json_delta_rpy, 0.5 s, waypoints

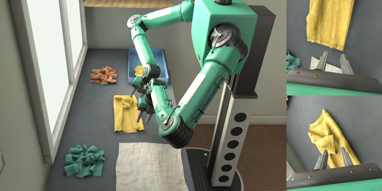R 433 -68 858, 40 -18 -90, -86 26 -43, 36. L 399 141 857, 30 2 -95, -95 -10 -30, 35. Base. Camera 460 1300 1782, -4 -83 -55, -100 3 3

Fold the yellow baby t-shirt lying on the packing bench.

{"right": {"position": {"x": 77.5, "y": 128.8, "z": 12.5}, "rotation": {"roll": 10.3, "pitch": 28.5, "yaw": 18.2}}, "left": {"position": {"x": -5.5, "y": -9.3, "z": -22.2}, "rotation": {"roll": 0.9, "pitch": 0.9, "yaw": 0.0}}, "base": {"forward": 0.1, "left": 0.0, "turn_left": 0.0}}
